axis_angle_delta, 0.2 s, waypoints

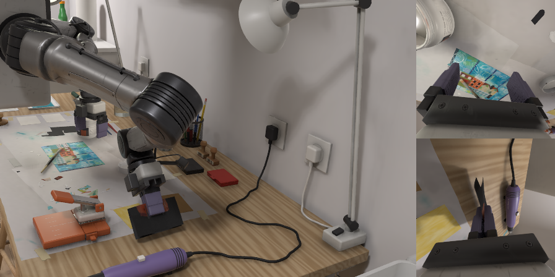R 252 -412 61, 3 -65 -76, 2 -76 65, 2. L 277 161 67, 0 0 -100, 40 -92 0, 94. Base. Camera -145 -1251 587, 50 79 -35, 86 -51 7

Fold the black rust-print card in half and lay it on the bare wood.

right position: -1.6 -3.5 -1.6; rotation: -0.94 0.02 -0.35 4.4; gripper: 0.0
left position: 0.0 0.0 0.0
base: 0.0 0.0 0.0
